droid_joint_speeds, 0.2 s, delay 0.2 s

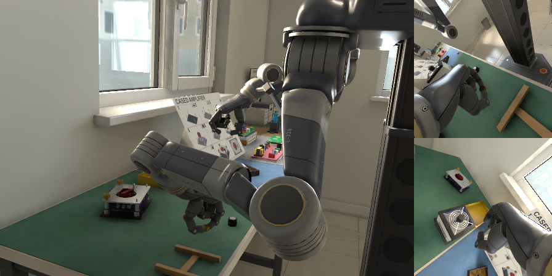R joints 48 22 -55 137 30 -103 0, 370 -125 171, 8 2 -100, 85 52 8, 15, tips 17 26 107, 17 68 108, 6 43 74, -10 40 66, -22 39 60. L joints 88 46 -99 102 88 -98 -95, 279 214 18, -4 -9 -100, 44 89 -10, 3, tips 18 -33 106, 18 -58 108, 6 -44 64, -9 -41 57, -21 -40 52. Torso joints 536. Base. Camera 6 882 386, 38 -90 -21, -92 -40 5

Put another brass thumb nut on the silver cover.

[0.00, 0.00, 0.00, 0.00, 0.00, 0.00, 0.00, 0.85, 0.000, 0.000, 0.000, 0.000, 0.000, 0.000, 0.000, 0.000, 0.000, 0.000, 0.000, 0.000, 0.000, 0.000, 0.000, -0.24, -0.02, 0.39, -0.12, -0.01, 0.24, 0.57, 1.00, 0.000, 0.000, 0.000, 0.000, 0.000, 0.000, 0.000, 0.000, 0.000, 0.000, 0.000, 0.000, -0.002, -0.005, -0.004, 0.000, 0.000, 0.000, 0.00]
